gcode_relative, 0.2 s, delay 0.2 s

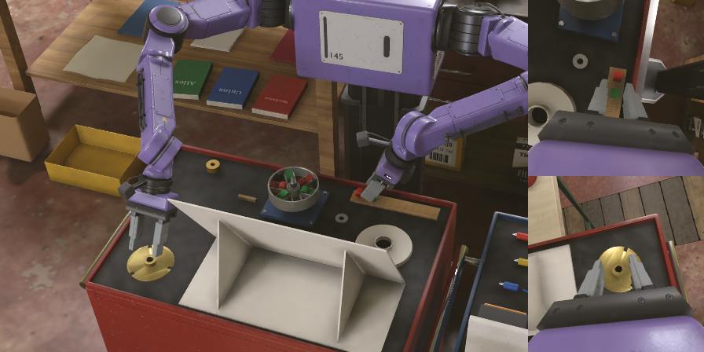R 731 -293 55, 56 -4 -83, -7 -100 0, 45. L 420 106 37, -1 -47 -88, -100 3 0, 30. Base. Camera 1761 471 1403, -66 -31 -69, -35 93 -8

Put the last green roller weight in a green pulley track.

T2 G91 G1 X-0.4 Y-0.1 Z0.9 A0.0 B0.0 C0.0 S8.6
